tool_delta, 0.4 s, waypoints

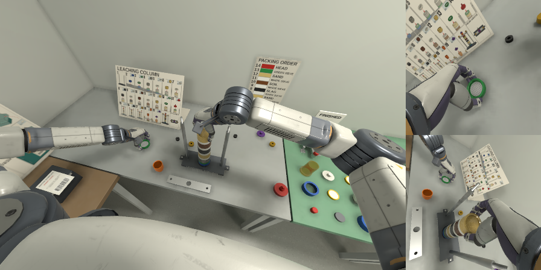R 6 422 348, 1 100 1, -61 0 80, 48, tips 15 15 124, 24 78 125, 6 78 125, -10 43 56, -22 41 51. L -318 635 454, 0 100 1, -26 1 -97, 48, tips 15 -16 124, 23 -80 125, 6 -79 125, -9 -40 62, -21 -39 57. Base. Head 15 51. Camera 654, 0 78 63, 100 0 0

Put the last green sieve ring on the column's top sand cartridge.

R500500500501500500505t500496500i500503500m500503500r500500500l500500500 L506496482500500500485t503465490i498520496m500519495r500500496l501499498 B500500500
